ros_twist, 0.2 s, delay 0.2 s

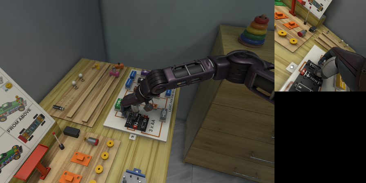R 602 -188 39, -8 9 -99, 99 13 -6, 10, tips 12 23 104, 12 55 106, 6 36 58, -8 34 50, -18 34 46. Base. Camera 409 167 568, 30 -65 -70, -90 -43 2

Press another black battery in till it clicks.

twist: {linear: {x: 0.002, y: -0.025, z: 0.011}, angular: {x: -0.10, y: -0.10, z: 0.00}}
gripper: {position: 0.002}
thumb: {thumb_x: 0.002, thumb_y: 0.024, thumb_z: 0.000}
index: {index_x: 0.002, index_y: -0.030, index_z: 0.000}
middle: {middle_x: -0.005, middle_y: 0.000, middle_z: 0.014}
ring: {ring_x: 0.000, ring_y: -0.001, ring_z: 0.010}
little: {little_x: 0.005, little_y: -0.004, little_z: 0.008}
cmd_vel: {linear: {x: 0.000, y: 0.000}, angular: {z: 0.00}}
